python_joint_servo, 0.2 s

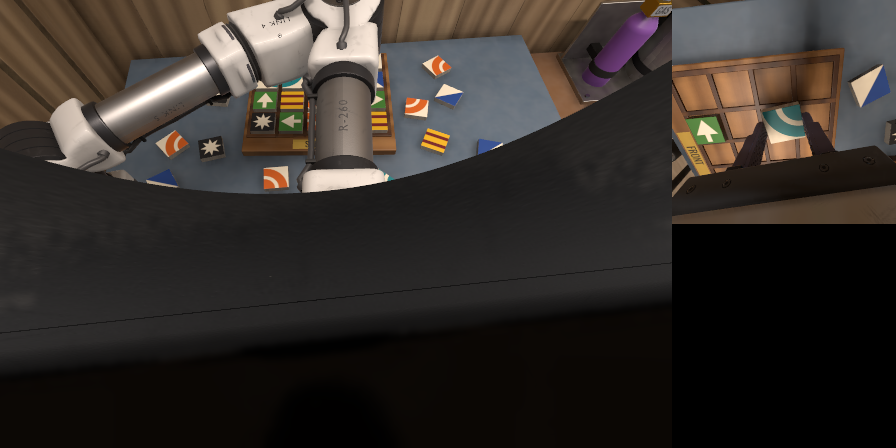R joints 14 95 -92 132 -89 85 21, 462 281 67, 1 0 -100, 99 12 1, 49. Torso joints 630. Base. Head -6 66. Camera 229 -7 578, 40 -4 -91, -10 -99 0
arm.servo_j([0.245, 1.656, -1.609, 2.308, -1.545, 1.489, 0.366])
arm.gripper.move(0.049)
torso.move(0.630)
base.move(0.000, 0.000, 0.000)
head.move(-0.104, 1.153)

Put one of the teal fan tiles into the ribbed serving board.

arm.servo_j([0.266, 1.650, -1.633, 2.354, -1.571, 1.475, 0.499])
arm.gripper.move(0.039)
head.move(-0.102, 1.152)
